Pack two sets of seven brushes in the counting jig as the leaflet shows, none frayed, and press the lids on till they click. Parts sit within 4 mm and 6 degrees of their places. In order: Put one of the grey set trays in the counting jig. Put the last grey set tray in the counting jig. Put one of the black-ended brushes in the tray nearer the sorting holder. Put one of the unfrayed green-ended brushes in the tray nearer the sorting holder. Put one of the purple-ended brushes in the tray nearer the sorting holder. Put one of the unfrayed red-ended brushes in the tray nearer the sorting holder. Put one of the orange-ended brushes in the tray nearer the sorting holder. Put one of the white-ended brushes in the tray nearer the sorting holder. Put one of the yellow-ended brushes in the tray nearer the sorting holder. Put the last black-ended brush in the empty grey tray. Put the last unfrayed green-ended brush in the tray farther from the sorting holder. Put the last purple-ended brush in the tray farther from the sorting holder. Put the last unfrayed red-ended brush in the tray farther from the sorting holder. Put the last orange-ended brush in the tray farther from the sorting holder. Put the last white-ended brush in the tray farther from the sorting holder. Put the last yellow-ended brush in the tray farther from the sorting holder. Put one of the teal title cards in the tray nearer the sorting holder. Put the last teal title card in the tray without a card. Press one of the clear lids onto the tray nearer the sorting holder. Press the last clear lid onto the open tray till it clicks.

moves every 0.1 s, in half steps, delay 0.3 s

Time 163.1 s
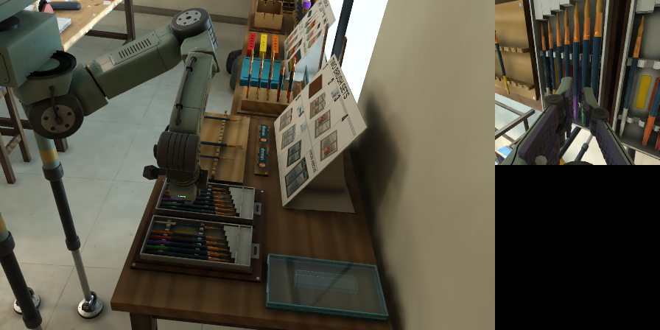C537 R482662427502588547496547412010e475587487

R505502610472500500500e349548607
R506500607475500501500e356554582
R506500607473500502500e360562564
R503502602475500501500e377556542
R502508583479500502500
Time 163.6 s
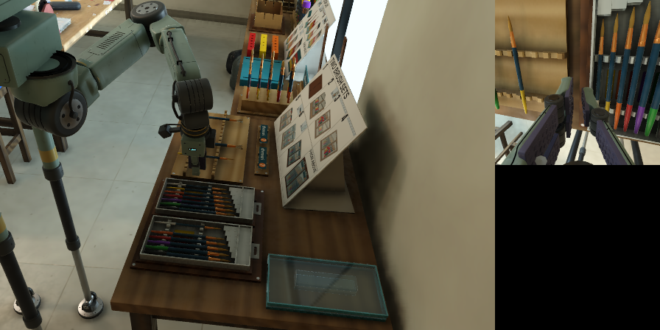C537 R484662455501597522495523403010e441597521

R503514563485500500500
R503518535491500499500
R501518514
R501514504
hold
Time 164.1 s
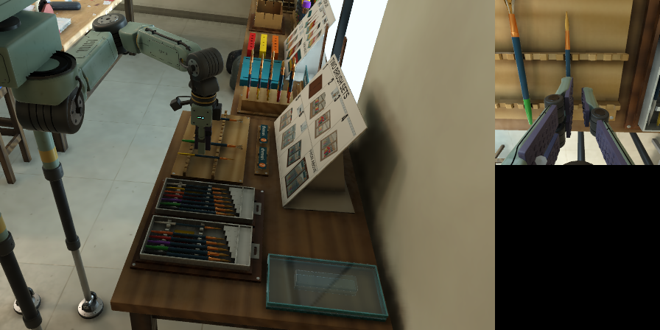C537 R485664479500600501495501400010e413612532

R500502500
hold
hold
R500510500
R500520500
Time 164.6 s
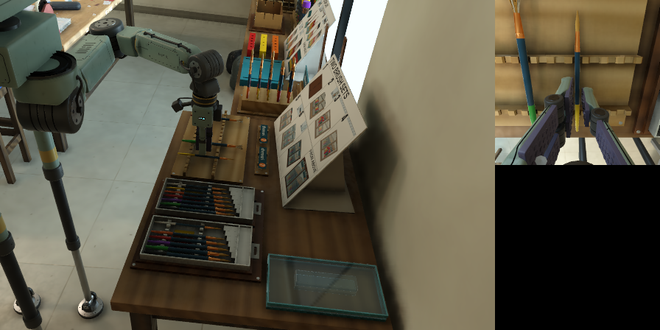C537 R485666481500600500495500400010e411614533

R500522500
R501516502
R501508502500498500500
R500504500
hold
hold
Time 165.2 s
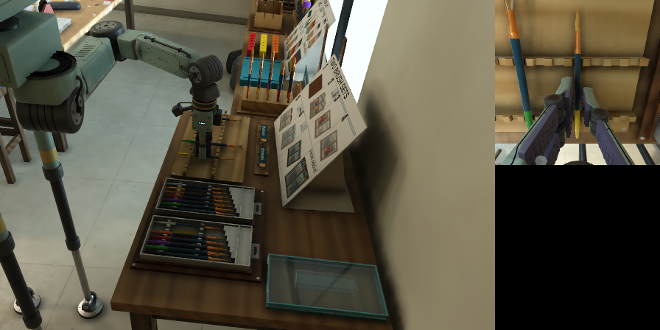C537 R485670481500600500495500400010e411616533

R500500500500500500490
hold
hold
hold
hold
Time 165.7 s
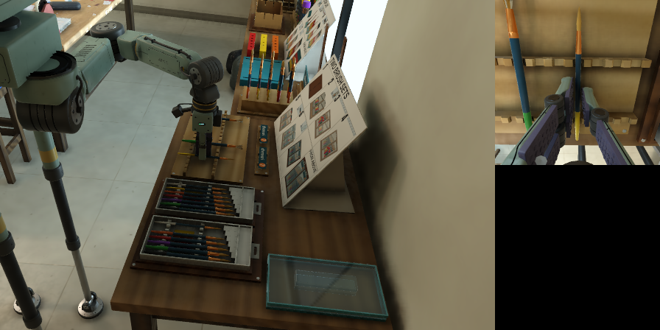C537 R485671481500600500496500400008e411617533

hold
hold
hold
R500496500
R499480498
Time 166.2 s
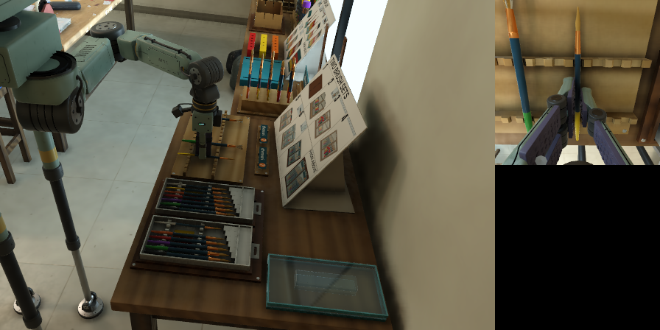C537 R485671481500600500496500400005e411617533

R500462496e504476499
R500460478e516470496
R498468456e528476495
R496484424e552480490
R495494401e570482487
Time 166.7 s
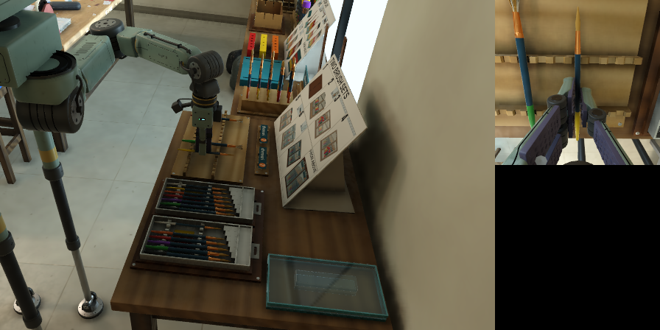C537 R485665480500600500496500400005e411614533

R495500390498502501500e586484479
R494500386e592482472
R494500386496500501500e596480465
R494502386e598484459
R495500388e599482450
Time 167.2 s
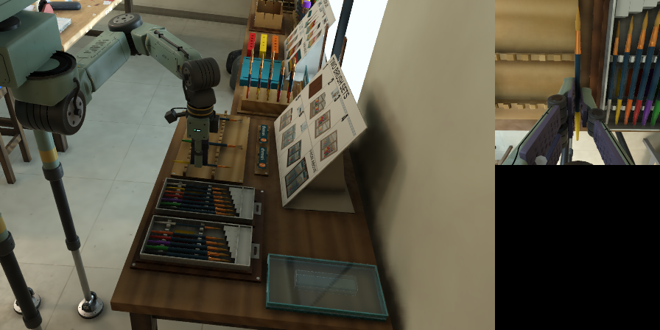C537 R484662458500600500495500400005e426608529

R493500384497500499500e601484441
R494500386e599482429
R495502390496500500500e590484424
R497504405e575488430
R497510426e556494441
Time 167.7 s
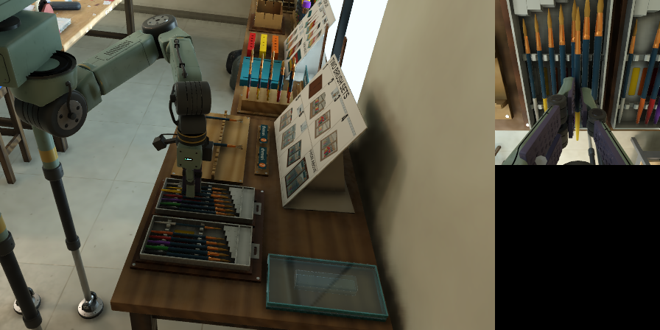C537 R482662428500600499496499400005e452603517

R498516456
R499520481
R500516496
hold
R500502500
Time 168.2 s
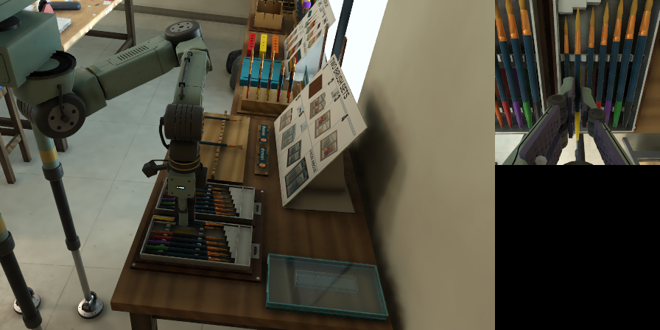C537 R481665409500600498496498400005e470600500

hold
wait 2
R500510500
R500516500
R500516500
R500510500
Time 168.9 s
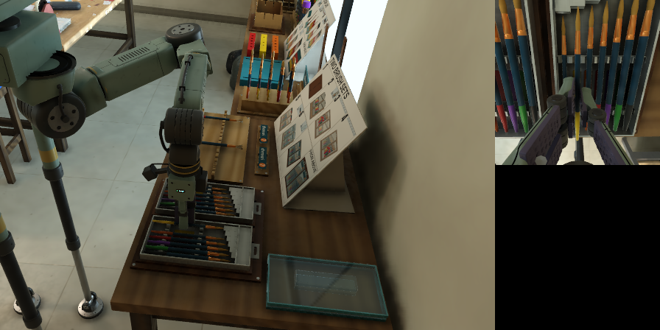C537 R481667409500600497496497400005e471601500

R498506501
R498504501500500500510
R500502500500500500506
hold
hold
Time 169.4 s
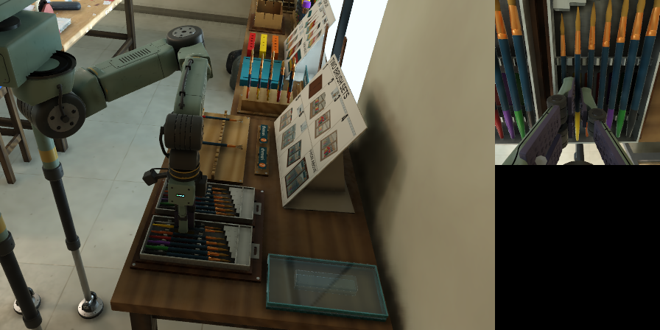C537 R481670409500600497496497400005e471603500

hold
hold
R501482502
R501464504500500500540
R506460510500500500540
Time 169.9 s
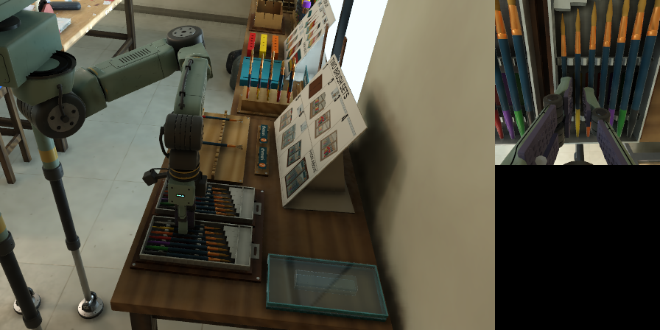C537 R481670409500600497496497400012e471603500

R513470523500500500540
R530486548501500502540e466498535
R546498572501500502540e453506549
R554502588502500499540
R557502596502500499540
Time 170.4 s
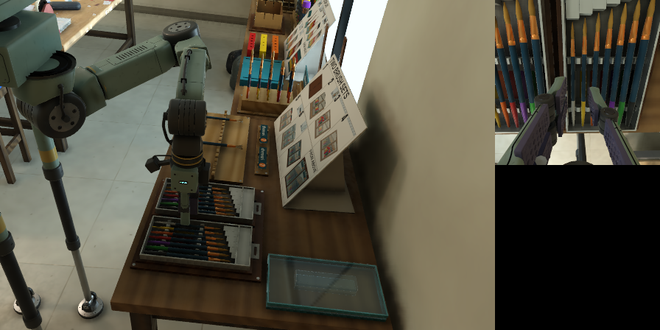C537 R483662412500600497495497400030e468601502

R560502599502500499540
R560504599502500499540e452514536
R560504597502500499540e456508530
R560502599502500499535e464508523
R560502599e471508518
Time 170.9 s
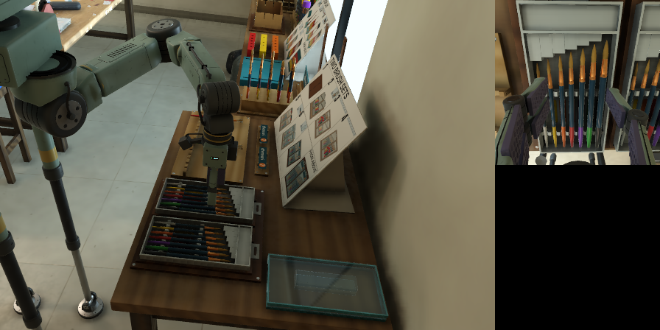C537 R498663436500600498495498400074e455605515

R560502599
R560504597504500499500
R560504597
R558502593e493504505
R555504590
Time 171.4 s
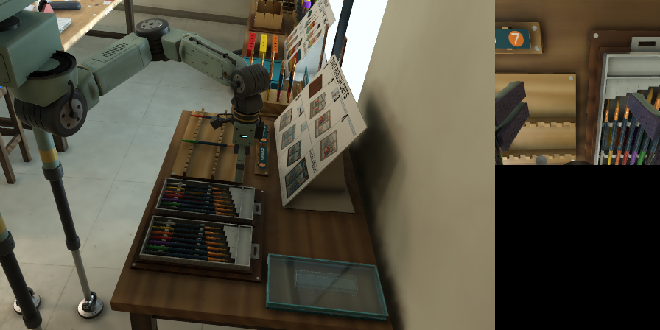C537 R513663462499600498495498400114e446608522

R546510574
R535520555
R521524531
R508524510e502504499
R502516499
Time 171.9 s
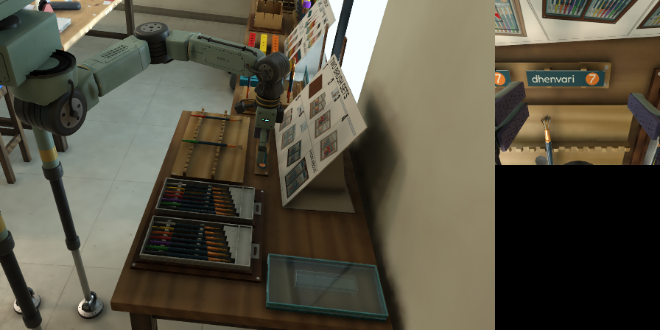C537 R527665484499600499495499400114e445610522

R501508497
hold
hold
R500500500
hold
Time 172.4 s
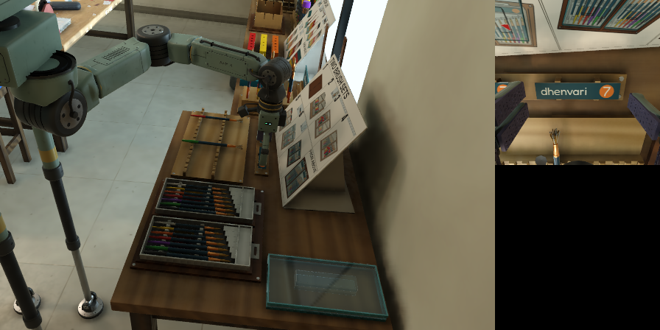C537 R529670487500600500495500400114e445612522

R500502500
R500512500
R500524500
R502524499
R502518499
R500510500
hold
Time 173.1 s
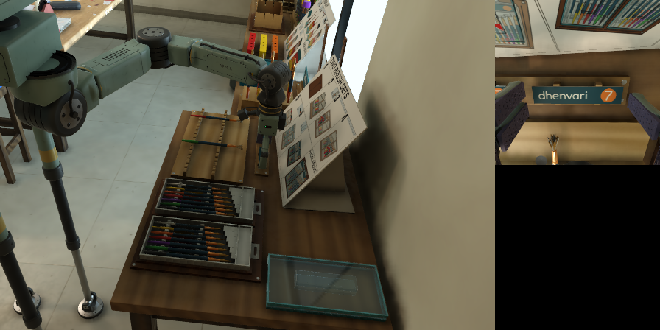C537 R529673487500600500495500400114e446614523

hold
R500500500500500500489
hold
hold
hold
hold
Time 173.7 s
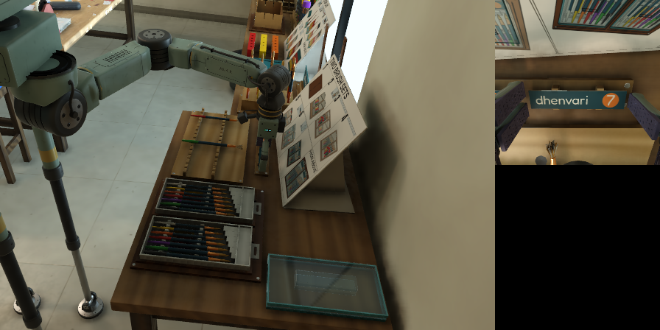C537 R529675486500600500495500400113e446615523

hold
R500498500
R500482500
R499466498
R497458486
R494460468e508474493
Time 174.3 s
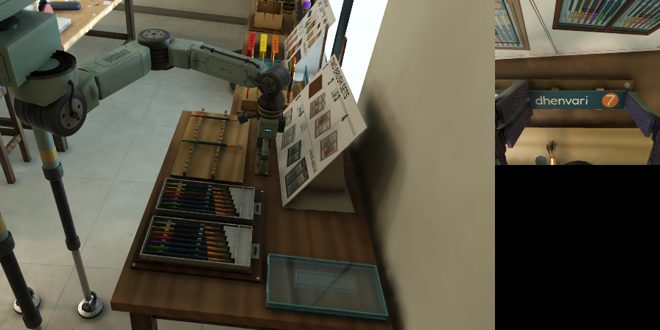C537 R529675486500600500495500400106e446615523

R489476440e513480490
R482490417e519490488
R480500405e529494482
R479500398e534494478
R479500397e539494474
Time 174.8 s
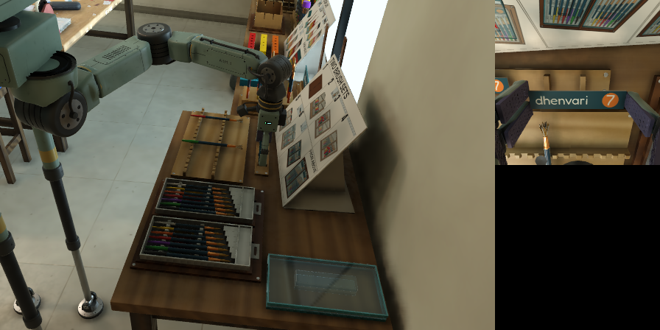C537 R527666480500600500495500400106e447610521

R477500397e540494471
R476500395e543494468
R479500403e544498465
R483502419e539498468
R487506439
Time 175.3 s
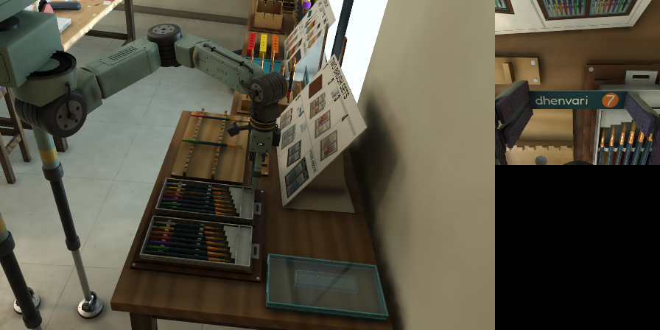C537 R522666454500600500495500400106e456608516

R492512464
R496514484
R499512496500500500500
R499506498
hold
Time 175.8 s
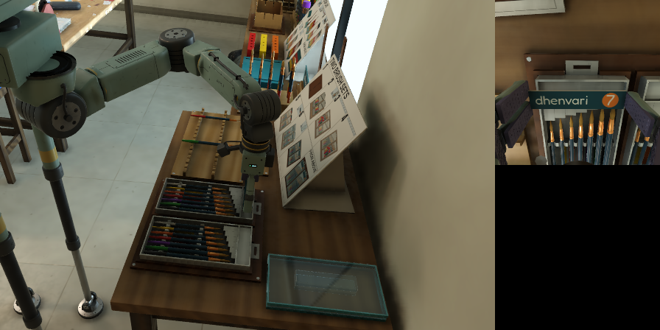C537 R518667435500600500495500400106e464608508

hold
hold
R501508502
R501516502
R500514500
R500508500500500500510
